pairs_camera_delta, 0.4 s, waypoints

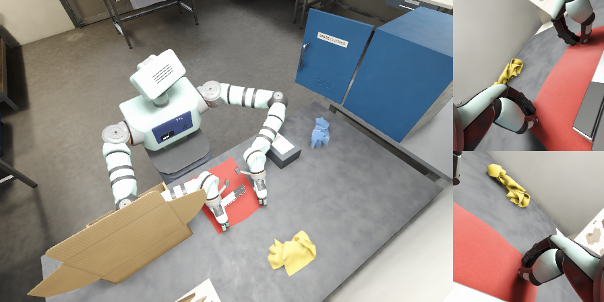R -10 296 926, 9 63 77, 36 71 -61, 8, tips 13 30 104, 17 51 105, 4 52 105. L 144 213 976, 8 63 77, -29 -72 63, 5, tips 13 -33 103, 18 -50 104, 4 -50 104. Base. Camera 925, -7 -60 -79

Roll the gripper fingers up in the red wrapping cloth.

R: position x=+0 y=+0 z=+0 grip=-8 thumb thumb_x=+3 thumb_y=+23 thumb_z=-10 index index_x=-1 index_y=-16 index_z=-6 middle middle_x=+0 middle_y=-9 middle_z=-4 | L: position x=+0 y=+0 z=+0 grip=-5 thumb thumb_x=+2 thumb_y=-13 thumb_z=-5 index index_x=-1 index_y=+8 index_z=-3 middle middle_x=+0 middle_y=+5 middle_z=-2 | base forward=+0 left=+0 turn_left=+0.0
